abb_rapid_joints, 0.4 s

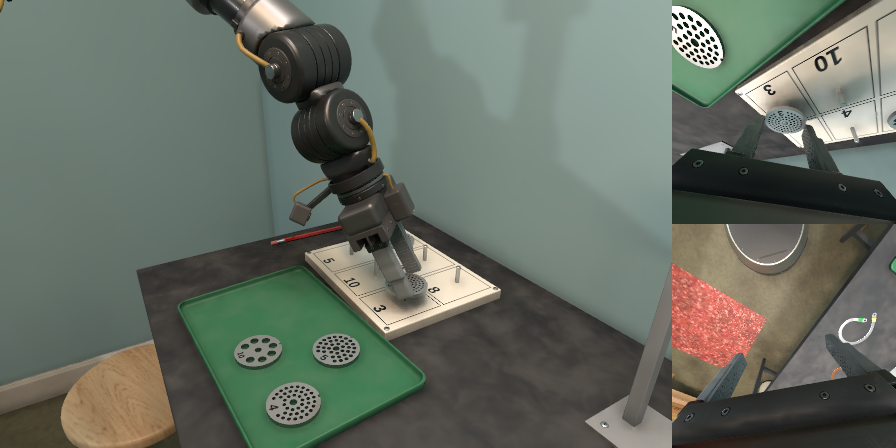R joints 124 -2 -114 94 -62 32 -173, 487 3 219, 0 0 -100, 0 100 0, 110. L joints -45 109 12 104 -29 -7 115, 498 566 51, 46 0 -89, 0 100 0, 53. Torso joints 686. Camera 569 62 356, -28 86 -42, 95 30 -3
T_ROB_R: MoveAbsJ [123.6,-2.3,-113.8,94.5,-62.1,31.6,-172.5], vmax, fine, tool0;
T_ROB_R: g_MoveTo 110.0;
T_ROB_L: MoveAbsJ [-45.2,109.4,12.2,104.3,-29.1,-6.9,115.3], vmax, fine, tool0;
T_ROB_L: g_MoveTo 52.6;
Set_torso [686.1];

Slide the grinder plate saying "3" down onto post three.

T_ROB_L: MoveAbsJ [-47.9,109.6,12.8,103.6,-27.1,-7.3,115.1], vmax, fine, tool0;
T_ROB_L: g_MoveTo 42.7;
